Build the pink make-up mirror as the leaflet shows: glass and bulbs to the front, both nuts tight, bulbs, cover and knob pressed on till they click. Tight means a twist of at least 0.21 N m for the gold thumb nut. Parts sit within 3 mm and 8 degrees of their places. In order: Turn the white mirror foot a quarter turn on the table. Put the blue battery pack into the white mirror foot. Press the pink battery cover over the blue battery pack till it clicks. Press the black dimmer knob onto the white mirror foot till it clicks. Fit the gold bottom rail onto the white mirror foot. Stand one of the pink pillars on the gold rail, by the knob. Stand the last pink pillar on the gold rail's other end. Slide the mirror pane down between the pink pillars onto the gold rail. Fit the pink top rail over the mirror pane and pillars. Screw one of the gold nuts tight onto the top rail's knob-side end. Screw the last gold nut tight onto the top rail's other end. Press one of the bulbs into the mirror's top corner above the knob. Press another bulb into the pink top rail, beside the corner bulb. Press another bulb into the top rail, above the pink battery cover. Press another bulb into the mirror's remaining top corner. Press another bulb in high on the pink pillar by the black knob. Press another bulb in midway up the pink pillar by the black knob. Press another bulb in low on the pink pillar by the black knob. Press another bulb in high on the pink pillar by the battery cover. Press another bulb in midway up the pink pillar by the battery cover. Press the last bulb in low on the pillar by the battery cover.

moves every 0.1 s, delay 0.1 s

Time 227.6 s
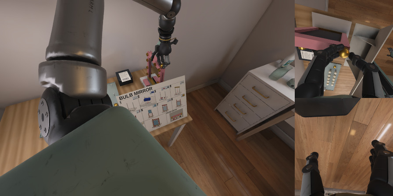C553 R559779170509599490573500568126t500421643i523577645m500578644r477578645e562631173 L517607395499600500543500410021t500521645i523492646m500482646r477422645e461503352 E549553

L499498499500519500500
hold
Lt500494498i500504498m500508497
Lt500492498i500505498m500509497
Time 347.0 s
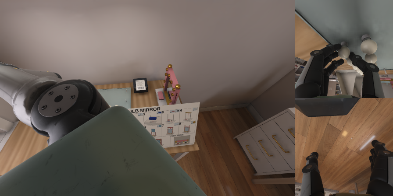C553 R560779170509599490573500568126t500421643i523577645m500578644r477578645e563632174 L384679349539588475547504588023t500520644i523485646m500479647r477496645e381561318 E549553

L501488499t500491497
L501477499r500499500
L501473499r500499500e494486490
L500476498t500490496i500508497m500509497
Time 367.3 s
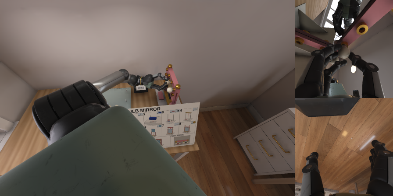C553 R560779170509599490573500568126t500421643i523577645m500578644r477578645e563632173 L524626375593480468499413549022t500520644i523486647m500480646r477504643e419605335 E549553

L499499498
hold
hold
hold
hold
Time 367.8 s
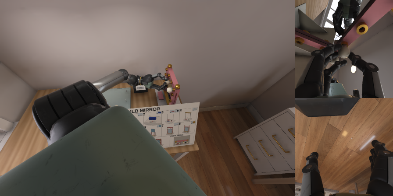C553 R559779170509599490573500568126t500421643i523577645m500578644r477578645e563632173 L524626375593480468499413549022t500520644i523486647m500480646r477504643e418605335 E549553

L499499498
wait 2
Lt500493498i500506498m500506498
L500499498t500500499i500501500m500500501
Lt500501500i500499500m500499500r500499500
hold
Lt500501500i500499499m500499499r500498500
Li500499500m500499500r500498500
Lt500505500i500495500m500495500r500494501
Lt500510500i500488500m500492500r500484503
L500499499t500512500i500486499m500490500r500481503
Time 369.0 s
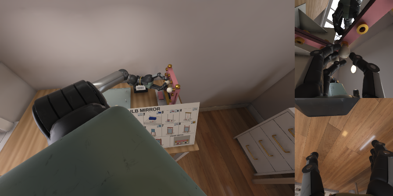C553 R559779170509599490573500568126t500421643i523577645m500578644r477578645e563632173 L524626374593481468499413549028t500523645i523482647m500478647r477501643e418605335 E549553

Lt500507500i500491499m500493500r500480502
Lt500502500i500497500m500497500r500482502
Lt500499500m500501500
L492499498t500498500m500502500
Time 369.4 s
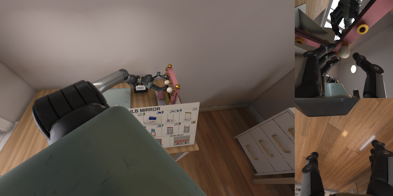C553 R559779170509599490573500568126t500421643i523577645m500578644r477578645e563632173 L524626375593481468499413549046t500533645i523471646m500469647r477478646e418605335 E549553

L480499496m500502500r500497500
L466500497500501501500
L455501500499503504500
L448503504498506509500
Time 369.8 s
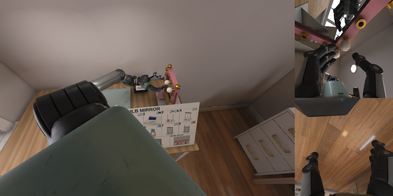C553 R559779170509599490573500568126t500421643i523577645m500578644r477578645e563632173 L515627374593481467500413549043t500531645i523471647m500470647r477472647e413602334 E549553

L443507508497509514500
L441508510497511519500
L441507508497511521500
L440506503497509523500
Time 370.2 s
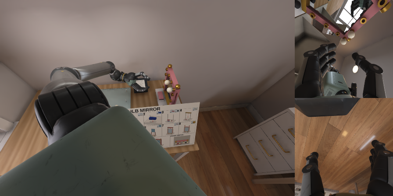C553 R560779170509599490573500568126t500421643i523577645m500578644r477578645e563632173 L491630378590498457523417551043t500531645i523471647m500471647r477471647e407580343 E549553

L438507498498508526500
L438510493498506528500
L439512489498504529500
L450513487499501526500
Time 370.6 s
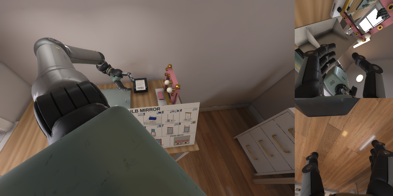C553 R559779170509599490573500568126t500421643i523577645m500578644r477578645e563632173 L464635379580529447557435550043t500531645i523471647m500471647r477471647e407556349 E549553

L463511488499498521500
L473509488500497516500e493491494
L475509487500498514500e491489493
L475510486500497514500e488487490
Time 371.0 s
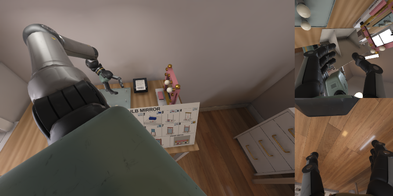C553 R559779170509599490573500568126t500421643i523577645m500578644r477578645e563632173 L446641375567552448574457552043t500531645i523471647m500471647r477471647e406547349 E549553

L476511485500495514500e486485487
L478511484500494514500e487484486
L478512484500493513500e489485487
L477514484500492513500
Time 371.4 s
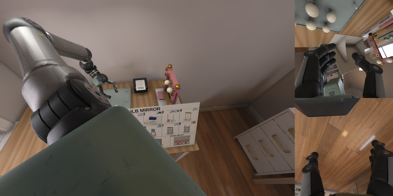C553 R560779170509599490573500568126t500421643i523577645m500578644r477578645e563631173 L436646370558566452578472557043t500531645i523471647m500471647r477471647e400541343 E549553

L470521478500487517500
L463529471500481521500
L464531467500478520500
L469530468500478517500
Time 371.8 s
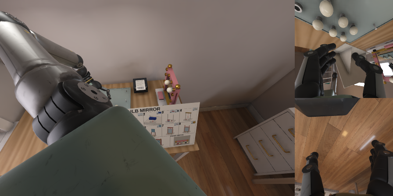C553 R560779170509599490573500568126t500421643i523577645m500578644r477578645e563631173 L422656361548579462570492571043t500531645i523471647m500471647r477471647e394535336 E549553

L477524475500482512500
L485516484500487508500
L493508492500493504500
hold
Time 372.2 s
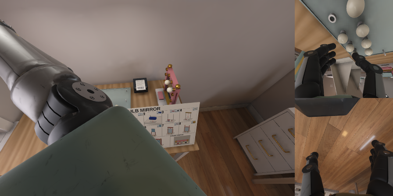C553 R560779171509599490573500568126t500421643i523577645m500578644r477578645e563631173 L411668350540588475547504588043t500531645i523471647m500471647r477471647e390534331 E549553

hold
hold
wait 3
L501499500
hold
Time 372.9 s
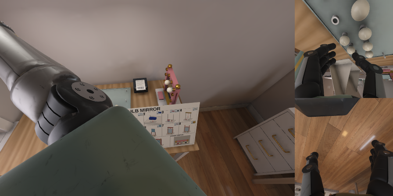C553 R560779170509599490573500568126t500421643i523577645m500578644r477578645e563631173 L411668350540588475547504588043t500531645i523471647m500471647r477471647e390534331 E549553

hold
hold
L500511499
L500523498
L500525499
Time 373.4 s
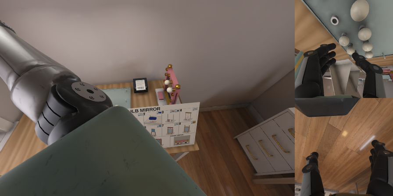C553 R560779171509599490573500568126t500421643i523577645m500578644r477578645e563631174 L411670350540588475547504588043t500531645i523471647m500471647r477471647e390536332 E549553

L500520499
L500510499
L500502499
hold
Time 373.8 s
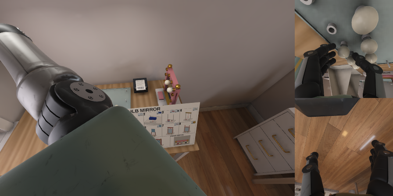C553 R560779170509599490573500568126t500421643i523577645m500578644r477578645e563631173 L411679350540588475547504588043t500531645i523471647m500471647r477471647e393542336 E549553

hold
Lt500498500i500502500m500502500r500502500
Lt500495500i500505500m500505500r500505500
Li500505500m500505500r500505500
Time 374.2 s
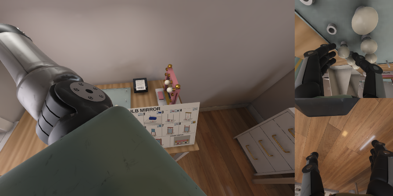C553 R560779170509599490573500568126t500421643i523577645m500578644r477578645e563631173 L411679350540588475547504588041t500530645i523472647m500472647r477472647e393542336 E549553

Lt500495500i500505500m500505500r500505500
Lt500495500i500506500m500505500r500505500
Lt500495500i500506500m500505500r500505500
Lt500495500i500506500m500505500r500505500
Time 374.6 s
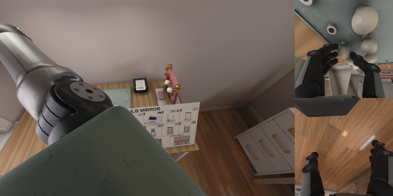C553 R560779170509599490573500568126t500421643i523577645m500578644r477578645e563631173 L411679350540588475547504588029t500524645i523479647m500478647r477478647e393542336 E549553

Lt500495500i500506500m500505500r500505500
Lt500501500i500506500m500500499r500505500
Lt500501500i500501500r500505500
Lr500505500
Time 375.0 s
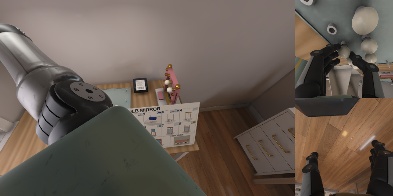C553 R560779170509599490573500568126t500421643i523577645m500578644r477578645e563631173 L411679350540588475547504588026t500523645i523484647m500479647r477484647e393542336 E549553

Lr500505500
Lm500499501r500506500
Lr500506500
Lr500506500
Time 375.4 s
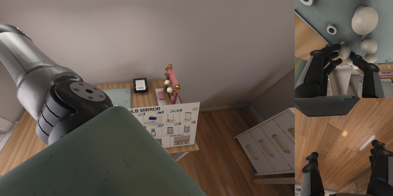C553 R560779170509599490573500568126t500421643i523577645m500578644r477578645e563631173 L411679350540588475547504588027t500523645i523483647m500478647r477491647e393542336 E549553

Lt500496499i500503499m500502499r500501499
Lt500491497i500506498m500505498r500502498
Lm500504499
L500497499m500504499
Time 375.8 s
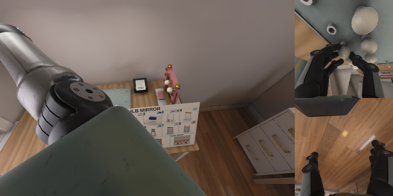C553 R560779170509599490573500568126t500421643i523577645m500578644r477578645e563631173 L411679350540588475547504588024t500521645i523484647m500479646r477494646e393542336 E549553

L500487499t500491497i500507498m500505499r500502499
L500477499499499501500t500490497i500508497m500506498e492485487
L500473499r500502499e492481485
L500476499t500489496i500509497m500507498r500503499
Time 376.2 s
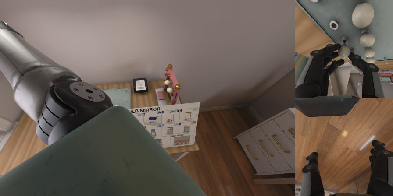C553 R560779170509599490573500568126t500421643i523577645m500578644r477578645e563632173 L411673350540588475546505589023t500520644i523484647m500479646r477496645e391539333 E549553

L499486498t500488496i500510497m500508498
hold
Lt500487496m500509498r500502500
Lt500487495i500511496
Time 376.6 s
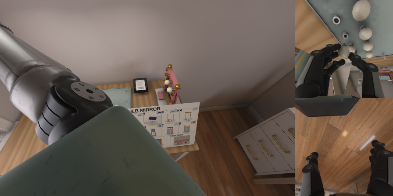C553 R560779171509599490573500568126t500421643i523577645m500578644r477578645e563631173 L411668350540588474546505589022t500519644i523484647m500479646r477499644e389534330 E549553

L501497500500501499500i500512496m500510497r500502499
L505489505502506495500
L509479512504511490500
L518468520507517484500
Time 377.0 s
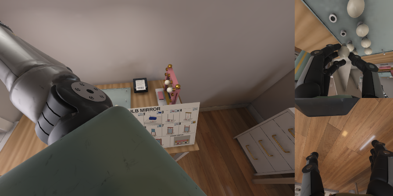C553 R560779170509599490573500568126t500421643i523577645m500578644r477578645e563631173 L413665352543586473552501586022t500519644i523484647m500479647r477500643e390533330 E549553

L527462527511521480500
L536462529514522478500t500485495i500513496m500511497
L544465529515522477500
L548470527516520478500
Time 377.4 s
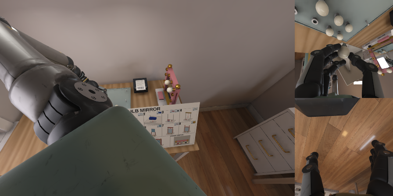C553 R560779170509599490573500568126t500421643i523577645m500578644r477578645e563631173 L426649363559575471571469564022t500519644i523484647m500479647r477501643e391530331 E549553

L553473526518518478500i500513495
L555477525519516478500
L557480523519515479500e501520508
L559483521520514480500
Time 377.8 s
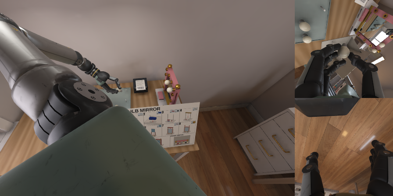C553 R560779170509599490573500568126t500421643i523577645m500578644r477578645e563632173 L450638375574561471567433531022t500519645i523484647m500479647r477501643e393533334 E549553

L560485520521512481500
L562488518521511481500
L562489516522510481500
L562490514522509482500
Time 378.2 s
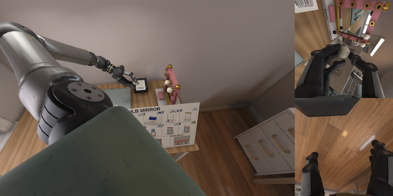C553 R559779170509599490573500568126t500421643i523577645m500578644r477578645e562632173 L480632384586544472543410492022t500519645i523484647m500479647r477501643e397545341 E549553

L563490513523509482500
L559492511522508483500
L554493508520507484500
L541495504516505487500
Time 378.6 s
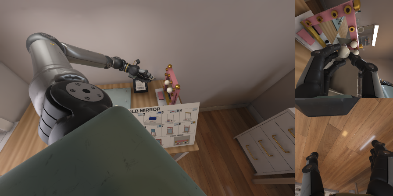C553 R559779170509599490573500568126t500421643i523577645m500578644r477578645e562632173 L506628389592529472516410458022t500519645i523484647m500479647r477501643e407556350 E549553

L527496502511503491500
L513497500506501495500
hold
hold
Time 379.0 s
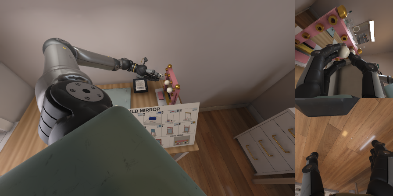C553 R559779170509599490573500568126t500421643i523577645m500578644r477578645e562632173 L513627389593523472506414449022t500519645i523484647m500479647r477501643e411560352 E549553

hold
hold
L508500499500499501500
L516500499
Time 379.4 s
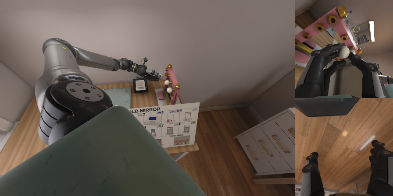C553 R559779170509599490573500568126t500421643i523577645m500578644r477578645e562632173 L515628389593524473507414449022t500519645i523484647m500479647r477501643e411560352 E549553

L516499499500500501500
L512499499
L508499500
L505499499
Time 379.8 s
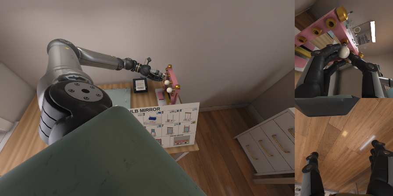C553 R559779170509599490573500568126t500421643i523577645m500578644r477578645e562632173 L520628389593525473508414449022t500519645i523484647m500479647r477501643e413561353 E549553

hold
L501499499
hold
hold
L502499499
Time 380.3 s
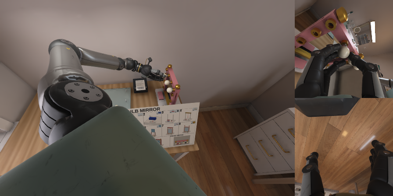C553 R559779170509599490573500568126t500421643i523577645m500578644r477578645e562632173 L521628390593525473508414449022t500519645i523484647m500479647r477501643e414562354 E549553

L504499499
L505499499
L504499499
L503499499
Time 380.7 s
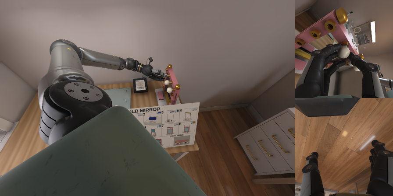C553 R559779170509599490573500568126t500421643i523577645m500578644r477578645e562632173 L522628390593525473508414449022t500519645i523484647m500479647r477501643e415562354 E549553

hold
hold
L500500498
L498500498
hold
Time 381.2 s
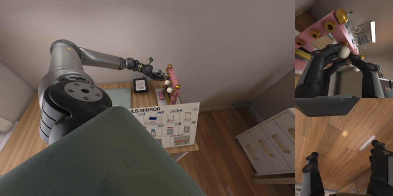C553 R560779170509599490573500568126t500421643i523577645m500578644r477578645e563632174 L523628390593525473508414449022t500519645i523484647m500479647r477501643e415562354 E549553

hold
Lt500493497i500507497m500506498
L500500498t500500499i500501500m500501500
Lt500501500i500499500m500499500r500499500
L500499498
Lt500499500i500499500m500499500r500498500
Lt500501500i500499500m500498500r500498500
Lt500504500i500495500m500495500r500494501
Lt500509500i500489499m500492500r500484503
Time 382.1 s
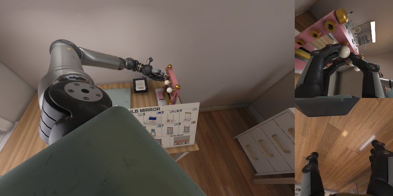C553 R559779170509599490573500568126t500421643i523577645m500578644r477578645e562632173 L522628390593525473508414449026t500521645i523482648m500478647r477499643e415562354 E549553

Lt500512500i500486499m500490500r500480503
Lt500508500i500492499m500493500r500480502
Lt500503500i500497500m500497500r500486501
Lt500499500m500501500r500491501
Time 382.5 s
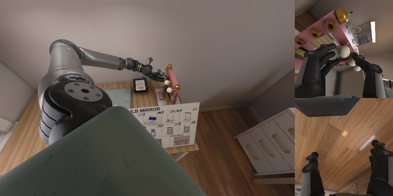C553 R559779170509599490573500568126t500421643i523577645m500578644r477578645e562632173 L522628390593525473508414449045t500531645i523470647m500468647r477480646e415562354 E549553

L492499498i500501500m500502500
L480499497m500503500
L467500494497500503500r500499500
L457503490492500507500
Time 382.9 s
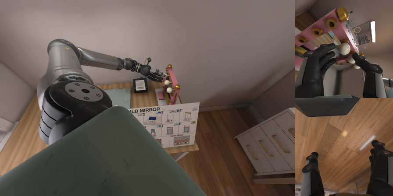C553 R559779170509599490573500568126t500421643i523577645m500578644r477578645e562632173 L518628390593525473508414449044t500531645i523471647m500469647r477472647e412561353 E549553

L452509485484499513500
L451514482476497520500
L451517479472495524500
L451518477472494526500
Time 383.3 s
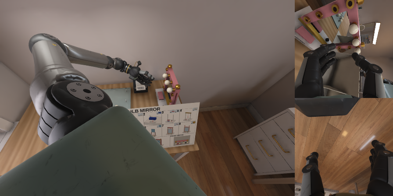C553 R560779170509599490573500568126t500421643i523577645m500578644r477578645e562632173 L498632385588536468527408470042t500531645i523471647m500471647r477471647e405554348 E549553

L450518475474492527500e488488489
L450518474476490528500
L448519472477487528500
L448520471479484528500
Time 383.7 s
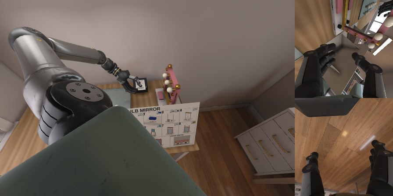C553 R559778170509599490573500568126t500421643i523577645m500578644r477578645e563631173 L476640375574555461563423510042t500531645i523471647m500471647r477471647e399547343 E549553

L448521472482482528500
L448522472484480527500
L449524472486477526500e488489484
L450526472488474525500
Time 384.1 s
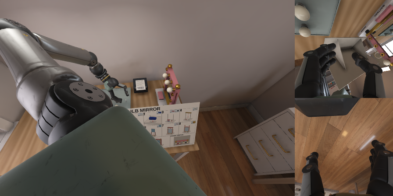C553 R560779170509599490573500568126t500421643i523577645m500578644r477578645e563631173 L452650363558572461579462548042t500531645i523471647m500471647r477471647e394539337 E549553

L454527475491473522500
L458528478493473519500
L468525484495477515500
L478518490497484510500
